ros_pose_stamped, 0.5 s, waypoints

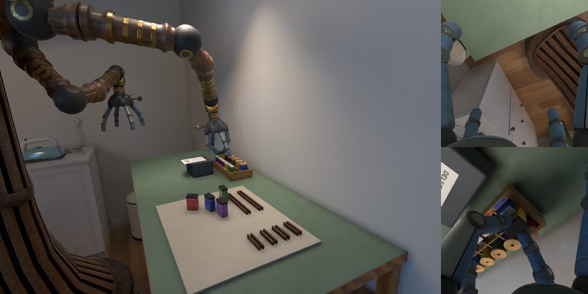R 781 -280 94, 7 -10 -99, 92 -39 10, 18, tips 0 -19 179, 132 0 169, 0 19 180, -125 0 173. L 447 139 252, 0 0 -100, 0 -100 0, 195, tips 0 110 179, 110 0 179, 0 -110 179, -110 0 179. Base. Camera -55 -1157 409, 67 70 -24, 71 -70 -5
right_pose: {position: {x: 0.7806, y: -0.2801, z: 0.0937}, orientation: {x: 0.833, y: 0.550, z: 0.000, w: 0.061}}
right_gripper: {position: 0.0185}
right_thumb: {thumb_x: 0.0000, thumb_y: -0.0193, thumb_z: 0.1793}
right_index: {index_x: 0.1318, index_y: 0.0002, index_z: 0.1691}
right_middle: {middle_x: -0.0001, middle_y: 0.0187, middle_z: 0.1798}
right_ring: {ring_x: -0.1247, ring_y: 0.0000, ring_z: 0.1727}
left_pose: {position: {x: 0.4472, y: 0.1393, z: 0.2522}, orientation: {x: -1.000, y: 0.000, z: 0.001, w: 0.001}}
left_gripper: {position: 0.1954}
left_thumb: {thumb_x: 0.0000, thumb_y: 0.1097, thumb_z: 0.1789}
left_index: {index_x: 0.1098, index_y: 0.0000, index_z: 0.1788}
left_middle: {middle_x: 0.0000, middle_y: -0.1098, middle_z: 0.1788}
left_ring: {ring_x: -0.1098, ring_y: 0.0000, ring_z: 0.1788}
base: {forward: 0.0000, left: 0.0000, turn_left: 0.000}

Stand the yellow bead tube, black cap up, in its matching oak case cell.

right_pose: {position: {x: 0.7847, y: -0.2864, z: 0.0873}, orientation: {x: 0.834, y: 0.552, z: -0.004, w: 0.007}}
right_gripper: {position: 0.0038}
right_thumb: {thumb_x: 0.0000, thumb_y: -0.0133, thumb_z: 0.1765}
right_index: {index_x: 0.1322, index_y: 0.0002, index_z: 0.1688}
right_middle: {middle_x: -0.0001, middle_y: 0.0097, middle_z: 0.1755}
right_ring: {ring_x: -0.1247, ring_y: 0.0000, ring_z: 0.1728}
left_pose: {position: {x: 0.4473, y: 0.1387, z: 0.2522}, orientation: {x: -1.000, y: 0.000, z: 0.000, w: 0.001}}
